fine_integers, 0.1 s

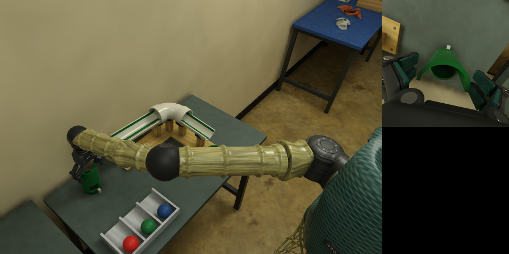R 734 -838 132, 0 0 -100, 89 45 0, 112. Base. Camera 817 120 1262, -39 -61 -69, -86 51 5
73363,-83820,13222,-16459,-26745,29,11180,0,0,0

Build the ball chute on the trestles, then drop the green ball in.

73361,-83723,12741,-16463,-26773,26,11179,4,0,4
